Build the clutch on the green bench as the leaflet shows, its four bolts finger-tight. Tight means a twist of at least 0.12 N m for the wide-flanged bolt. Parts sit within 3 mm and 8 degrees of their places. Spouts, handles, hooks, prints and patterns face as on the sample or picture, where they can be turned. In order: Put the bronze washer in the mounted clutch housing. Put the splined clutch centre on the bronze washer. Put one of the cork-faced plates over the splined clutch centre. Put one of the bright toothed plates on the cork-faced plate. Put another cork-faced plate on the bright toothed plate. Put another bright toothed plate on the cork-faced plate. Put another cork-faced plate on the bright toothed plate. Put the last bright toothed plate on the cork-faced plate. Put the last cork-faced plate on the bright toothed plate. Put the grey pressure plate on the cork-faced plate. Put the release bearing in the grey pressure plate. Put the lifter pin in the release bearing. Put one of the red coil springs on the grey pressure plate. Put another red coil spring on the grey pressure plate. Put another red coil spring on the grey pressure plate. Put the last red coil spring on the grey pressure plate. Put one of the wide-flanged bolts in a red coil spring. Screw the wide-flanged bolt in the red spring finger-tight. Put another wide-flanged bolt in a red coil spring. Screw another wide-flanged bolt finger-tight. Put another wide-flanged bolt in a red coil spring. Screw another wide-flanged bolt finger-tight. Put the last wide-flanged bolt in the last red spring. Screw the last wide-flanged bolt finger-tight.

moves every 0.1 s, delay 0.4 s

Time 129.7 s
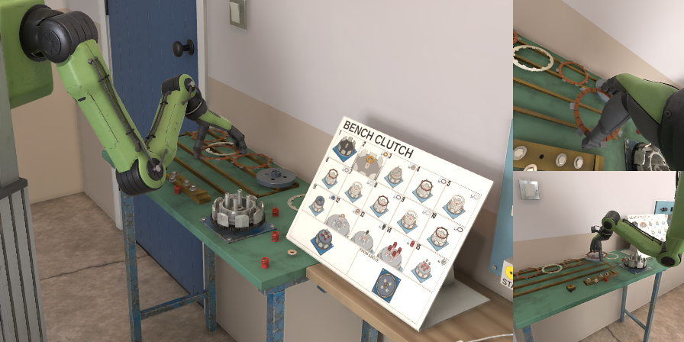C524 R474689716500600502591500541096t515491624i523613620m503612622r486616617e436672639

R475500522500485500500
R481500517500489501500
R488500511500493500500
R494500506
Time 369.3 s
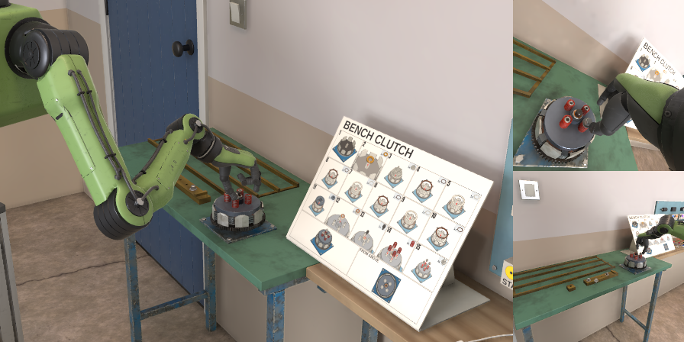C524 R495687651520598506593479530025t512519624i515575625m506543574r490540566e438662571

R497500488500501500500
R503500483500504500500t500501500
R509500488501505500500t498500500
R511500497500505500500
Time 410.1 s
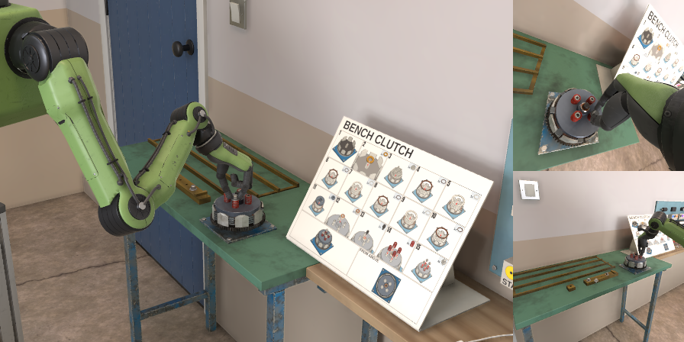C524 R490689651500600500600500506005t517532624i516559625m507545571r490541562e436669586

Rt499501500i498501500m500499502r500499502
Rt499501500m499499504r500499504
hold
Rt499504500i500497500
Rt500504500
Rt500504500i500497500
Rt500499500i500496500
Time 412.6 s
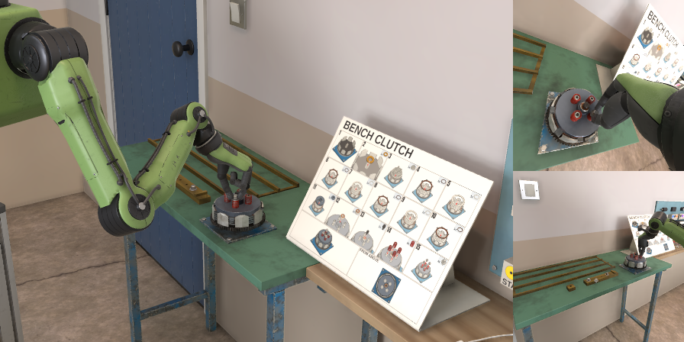C524 R490689650500600500600500506001t514535624i516557625m506544564r490542556e436669586

Rt502515495m500500501r500500501
Rt500500499i501500499m500500502
Rt500495500i501505500m500500503r500499502
Rt496496500i503504500r500499502
Rt492500500i507501500m500500502r500499503
Rt490504500i509496500m500500502
Rt491506500i508494500r500500502
Rt498508500i502493499m500500502
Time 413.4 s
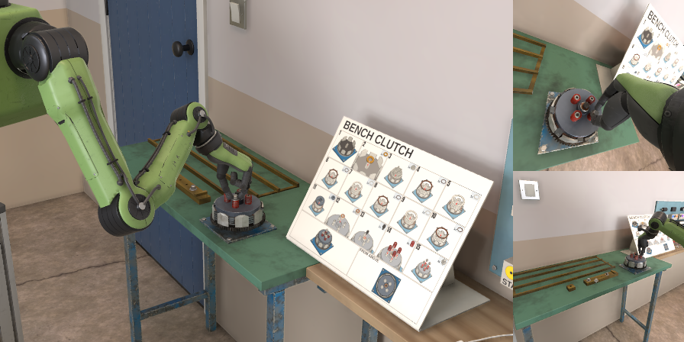C524 R490689650500600500600500505006t514532624i517560624m506544565r490542558e436669586

Rt507512499i496489497
Rt513515497i493485495r500500501
Rt516509498i495489496
Ri497490496
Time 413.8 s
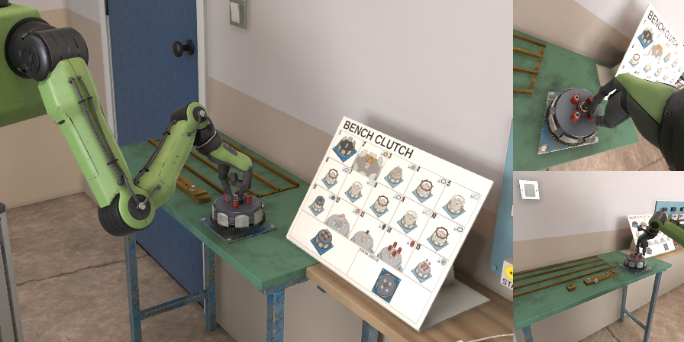C524 R490689650500600500600500505000t503535624i527557625m506544567r490541560e436669586

Rt515510497m500500501
Rt514512496i497489494
Rt513513495i496487494
Rt512515494i497486493
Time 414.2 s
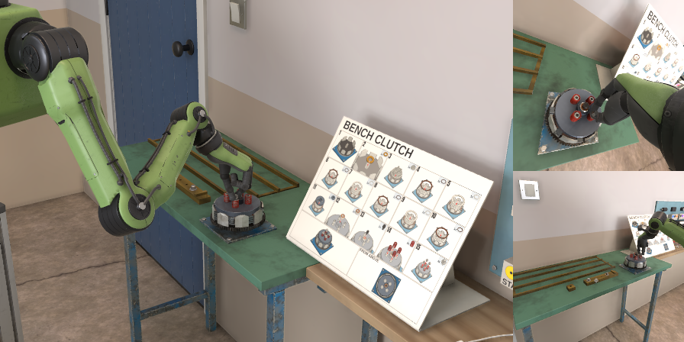C524 R490689650500600500600500505000t506539624i523553625m506544569r490541561e436669586

Rt511517493r500500501
Rt511518493i500485493
hold
Rt504499500i496503500
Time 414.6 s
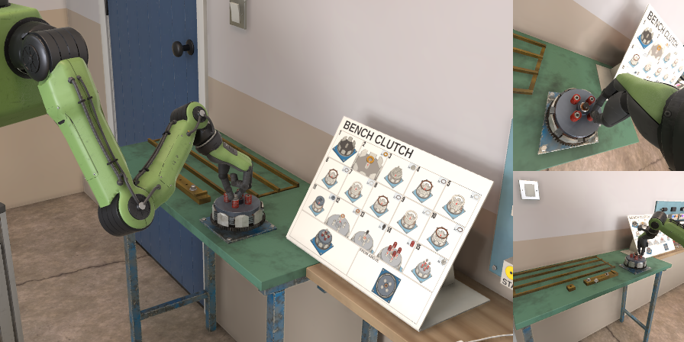C524 R490689651500600500600500506000t510536624i520555625m506544569r490541562e436669586

Rt505496500i497505500
Rt504495500i497507500
Rt500497500i500504500
Rt494499500i505501500
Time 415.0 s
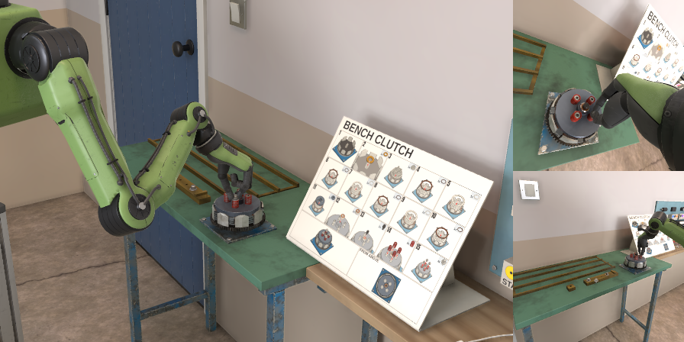C524 R490689651500600500600500506000t511535624i519555624m506544569r490541562e436669586

Rt490503500i509497500
Rt490506500i510495500
Rt495507500i506494500
Rt504510499i499491498
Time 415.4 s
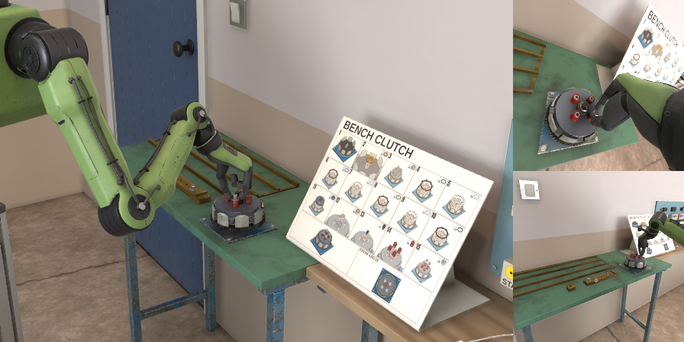C524 R490690650500600500600500505007t513530624i517561625m506544570r490541562e436669586

Rt511514498i494486496
Rt513515497i493484494
Rt514509498i495489496
Ri497490496
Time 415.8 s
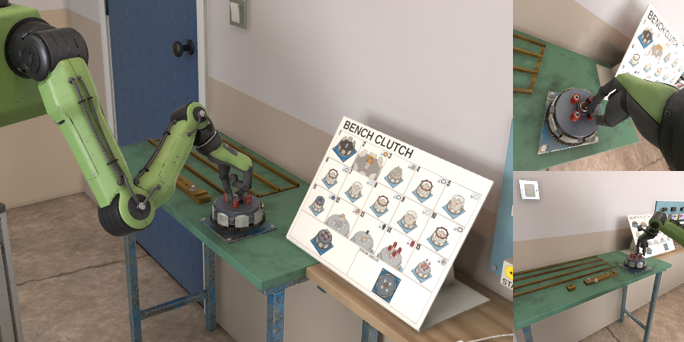C524 R490689650500600500600500505000t503537624i527556625m506544570r490541562e436669586

Rt515511496
Rt514513495i498489494
Rt512516494i498487493
Ri499486493
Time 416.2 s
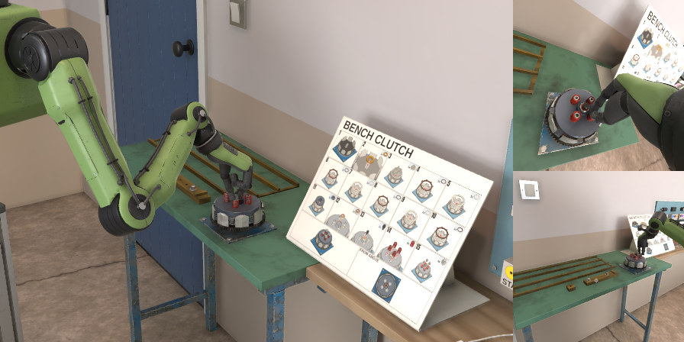C524 R490689651500600500600500505000t506538625i521554625m506544570r490541562e436669587

Rt510518493
hold
Rt510519493i501485494
Rt504498500i497504500
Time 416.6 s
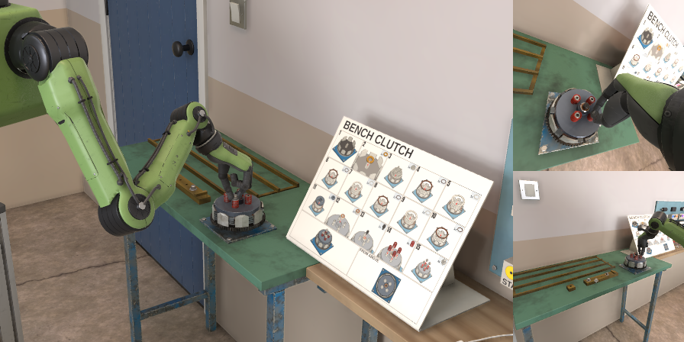C524 R490689651500600500600500506000t510536624i518555624m506544570r490541562e436669587

Rt505494500i497507500
Rt504495500
Rt498498500i503503500
Rt491501500i508499500
Rt488505500i510495500
Rt492507500i508494500
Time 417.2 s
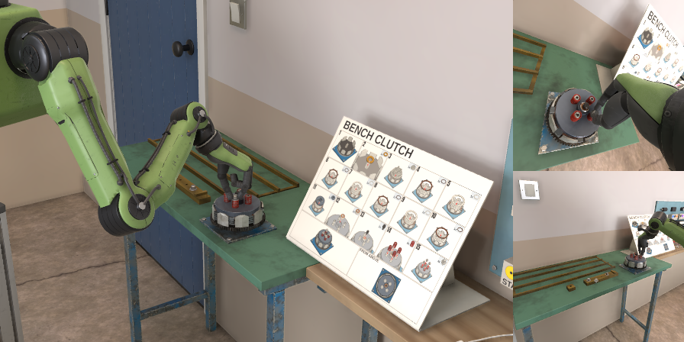C524 R490689651500600500600500506004t513533624i516559625m506544570r490541562e436669586

Rt500509499i502492499
Rt509512498i496488496
Rt513515497i493484494
Rt515509499i495489496
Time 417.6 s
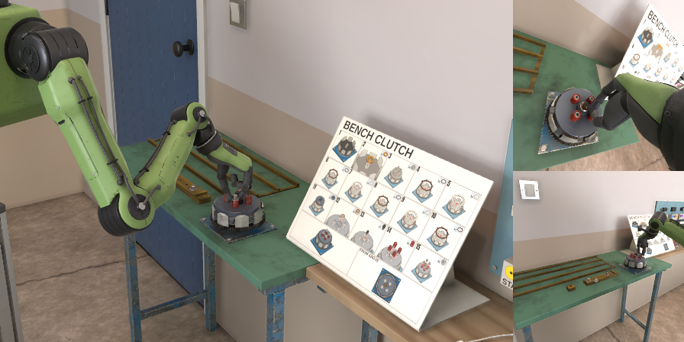C524 R490690650500600500600500505005t506532624i524560625m506544570r490541562e436669586

Rt514509498i495489496
Rt514510497i496489495
Rt514512496i496488494
Rt514513495
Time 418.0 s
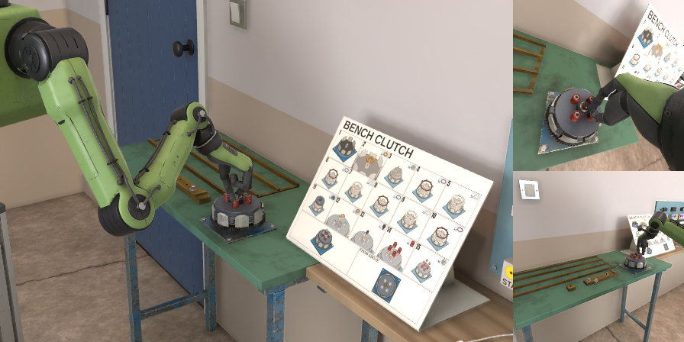C524 R490690650500600500600500505000t506540624i525553624m506544570r490541562e436669586

Rt514515494i498487493
Rt514516494
Rt514516494i500486494
hold
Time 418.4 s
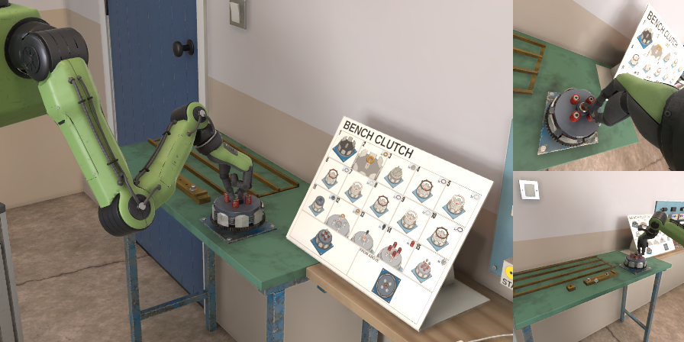C524 R490689650500600500600500506000t507538624i521554625m506544570r490541562e436669586

Rt508496501i497504501
Rt508493501i497506501
Rt508493501i497507501
Rt501497500i502504500
Rt494500500i507501500
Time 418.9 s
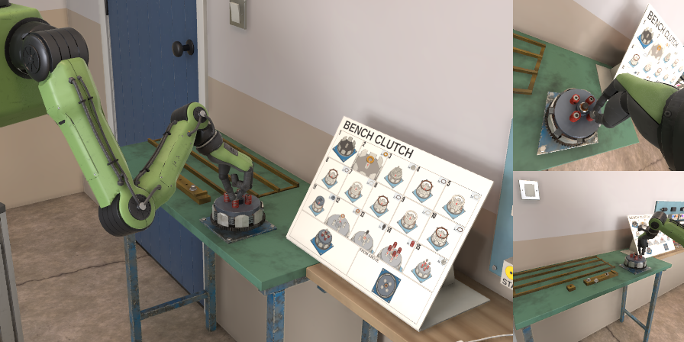C524 R490689650500600500600500506000t507538623i519554624m506544570r490541562e436669586

Rt490504500i510497500
Rt490506500i509494500
Rt496507500i504493499
Rt505511499i497489497
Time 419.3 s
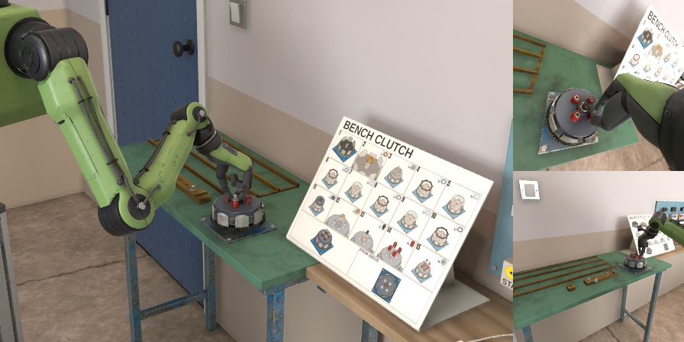C524 R490689651500600500600500506007t514531624i516561625m506544570r490541562e436669586

Rt512515497i493485494
Rt513515496i494485494
Rt515509498i496490496
Rt514509497
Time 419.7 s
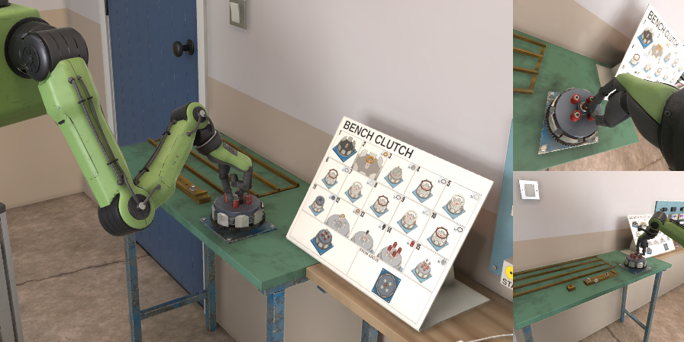C524 R490689651500600500600500505000t503536624i527556625m506544570r490541562e436669586

Rt514511496i495488494
Rt513513496
Rt513516494
hold
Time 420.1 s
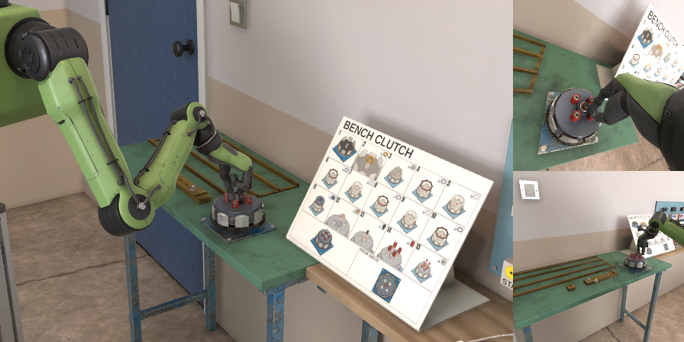C524 R490689650500600500600500505000t506539624i524553625m506544570r490541562e436669586

Rt511518493i500486493
Ri501485493
Ri501485494
Rt505497500i498504501
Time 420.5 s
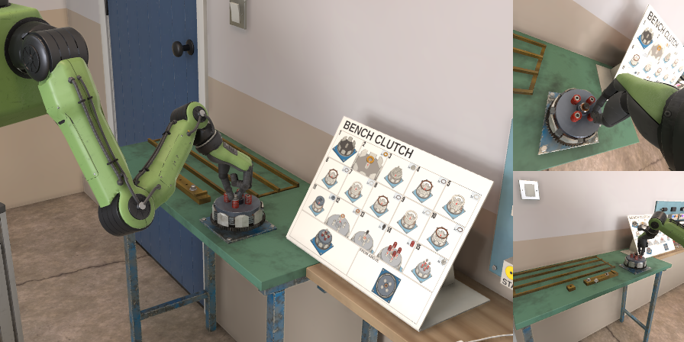C524 R490689651500600500600500506000t510536624i519555625m506544570r490541562e436669587

Rt504494500i496507500
Rt503495500i499506500
Rt496498500i504503500
Rt491502500i509499500
Rt489506500i510495500
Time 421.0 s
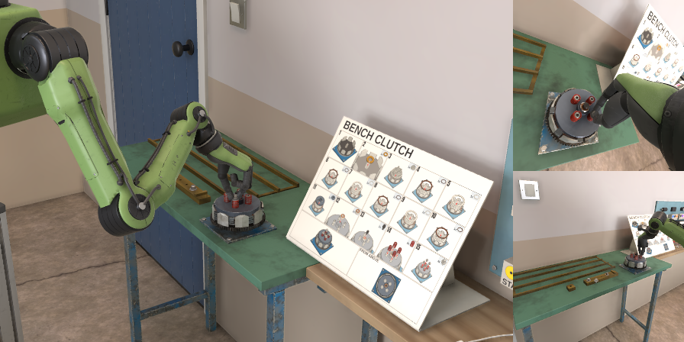C524 R490689651500600500600500506000t511535624i518556625m506544570r490541562e436669587

Rt493507500i506493500
Rt501509499i500491498
Rt510513498i495487496
Rt514515497i494485494
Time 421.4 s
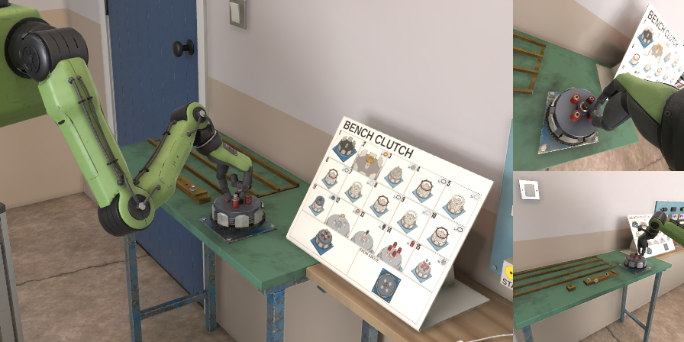C524 R490690650500600500600500505007t510531624i521561625m506544570r490541562e436669586

Rt515509499i495489496
Rt514509498
Rt514510497i495488495
Rt514512496i497488494
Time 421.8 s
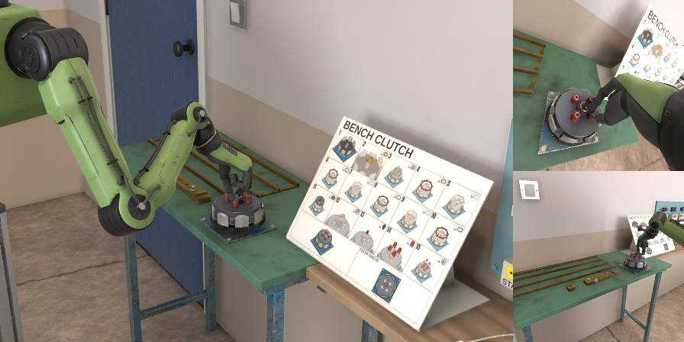C524 R490690650500600500600500505000t505539624i525553624m506544570r490541562e436669586

Rt514514494i498487493
Rt514515494i498487493
Rt513516494i497486493
Rt513516494
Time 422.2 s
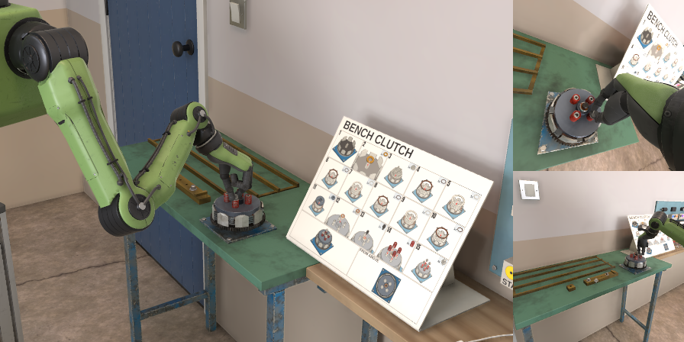C524 R490689650500600500600500505000t507538625i522554625m506544570r490541562e436669586

Ri502486494
Rt507494501i499504501
Rt506489502i499508501
Rt505488502i499508501
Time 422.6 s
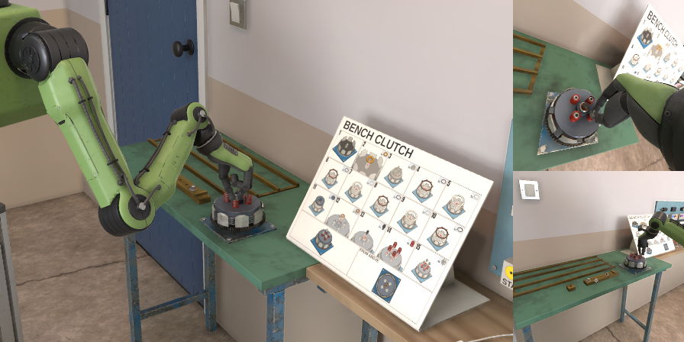C524 R490689650500600500600500506000t507537624i517555624m506544570r490541562e436669586

Rt501494501i502504500
Rt493500500i507500500
Rt489504500i510496500
Rt490506500i509494500
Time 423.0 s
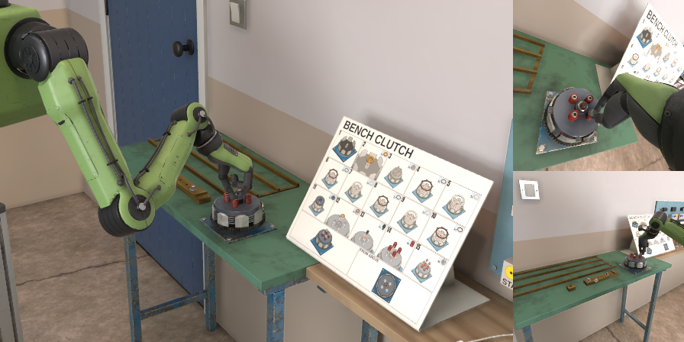C524 R490689650500600500600500505000t510536623i516557624m506544570r490541562e436669586

Rt498508500i503493499
Rt507512499i496489497
Rt513515497i493485495
Rt515509498i495489496
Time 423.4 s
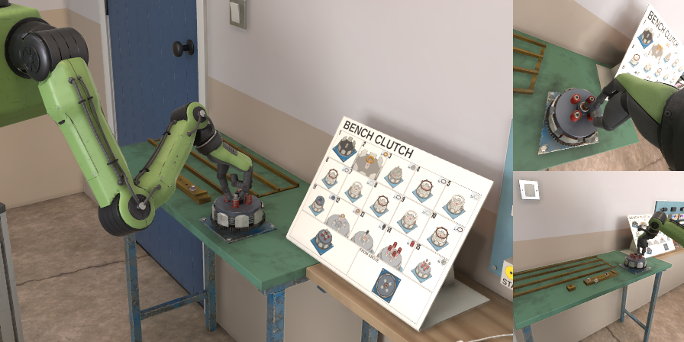C524 R490689651500600500600500506005t507532624i523560625m506544570r490541562e436669587

Ri497490496
Rt514510497i497489495
Rt513512496
Rt513514495i497487494
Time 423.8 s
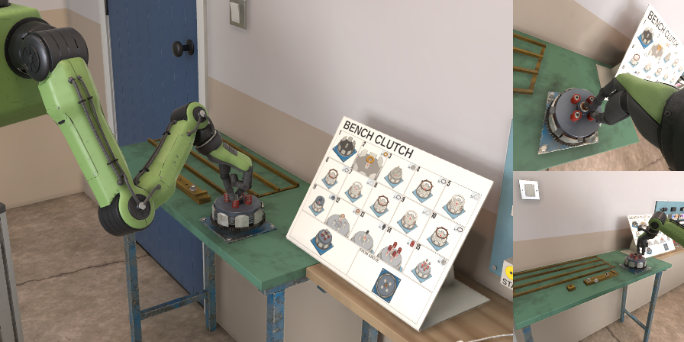C524 R490689651500600500600500505000t505539624i524553624m506544570r490541562e436669587

Rt512516494
Rt511517493i499486493
Ri499485493
Rt511518493
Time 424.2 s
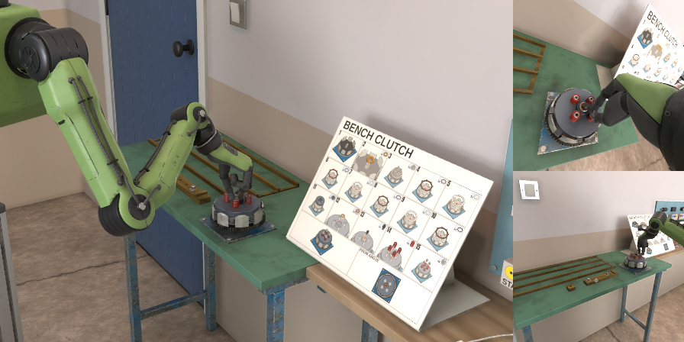C524 R490689650500600500600500505000t509537625i521554625m506544570r490541562e436669586

Rt505499500i498502500
Rt505497500i500505501
Rt504495500i499507500
Rt500497500i501504500
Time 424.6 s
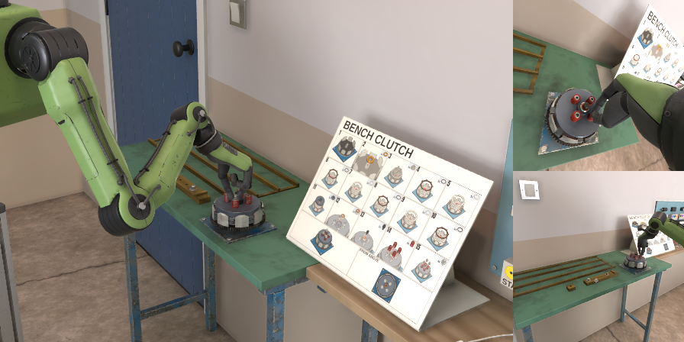C524 R490689651500600500600500506000t511536624i518555624m506544570r490541562e436669587

Rt494499500i505501500
Rt490503500i509497500
Rt490506500i510494500
Rt495507500i506494500
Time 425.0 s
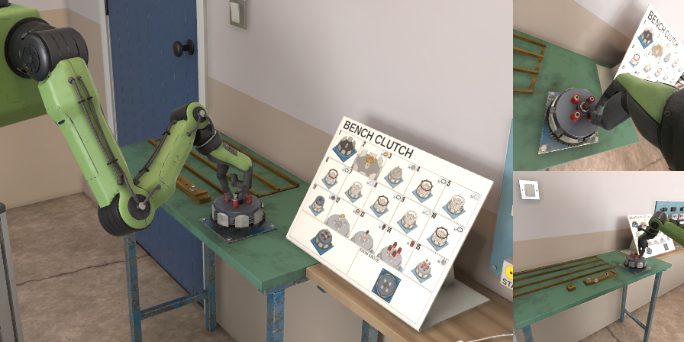C524 R490689650500600500600500506005t514532624i516560625m506544570r490541562e436669586

Rt504510499i499491498
Rt511514498i494486495
Rt513515497i493484494
Rt514509498i495489496
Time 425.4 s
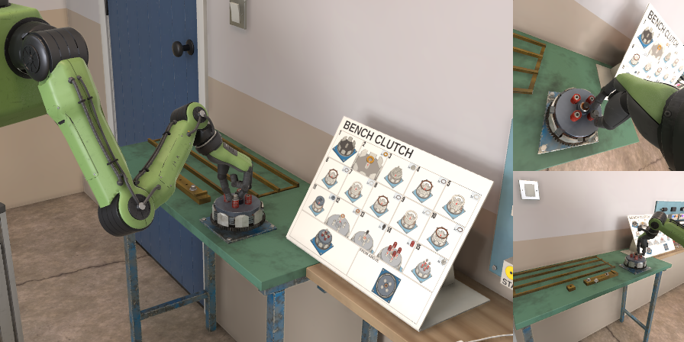C524 R490690650500600500600500505004t505533624i525558625m506544570r490541562e436669586

Ri496490496
Ri498490496
Rt513512497i498490495
Rt512513496
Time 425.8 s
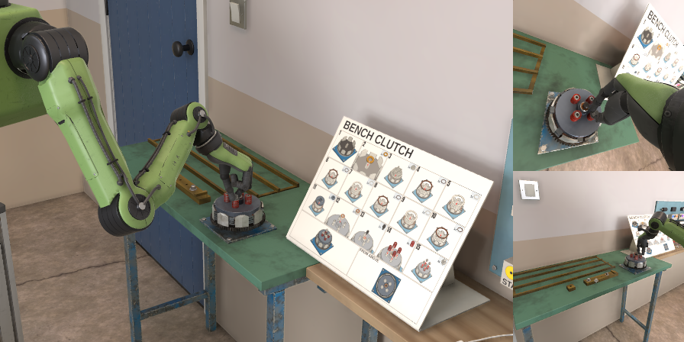C524 R490689650500600500600500505000t506539624i524553625m506544570r490541562e436669586

Ri498488495
Rt511514495i498488494
hold
Rt510515495
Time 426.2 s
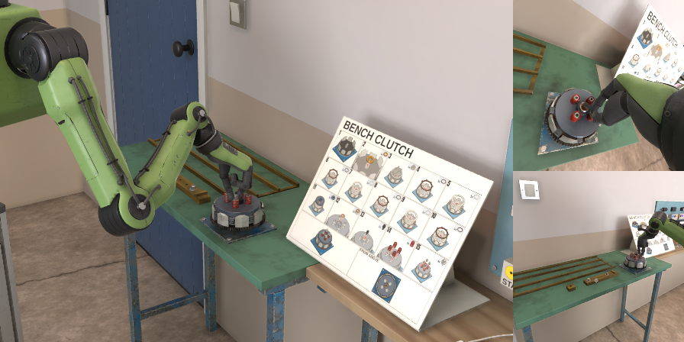C524 R490689650500600500600500505000t510536625i522554625m506544570r490541562e436669586

Rt504514496i499488495
Rt499505498i501497498
Rt495497499i503504500
Rt497496499i502505500
Rt500496500i499505501
Rt504496500i496504500
Rt506497500i494502500
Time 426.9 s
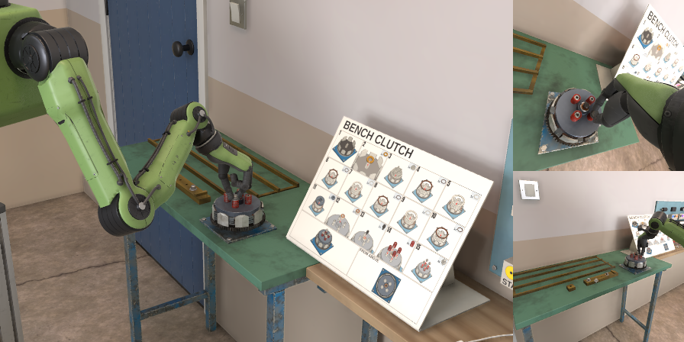C524 R490689651500600500600500506000t510536625i521555625m506544570r490541562e436669586

Rt499500500i501500500
Rt501501501i499501501m500500502r500500501
Rt503500501i497501501m500499505r500499503
Rt505500500r500499503
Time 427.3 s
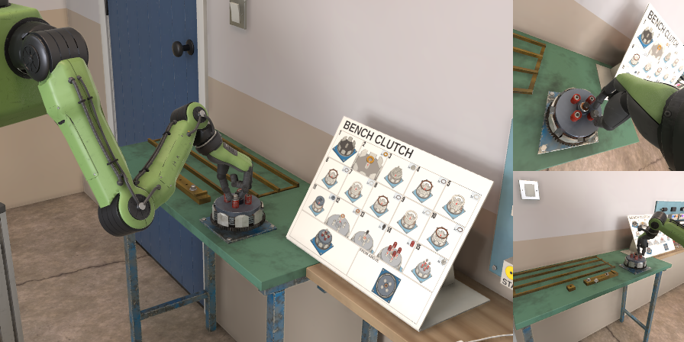C524 R490690650500600500600500505006t509532624i521561625m506544570r490541562e436669586

Rt503507500i498496500
Rt501506500i499494500r500500501
Rt500503500i500494500
Rt500504499i500497499
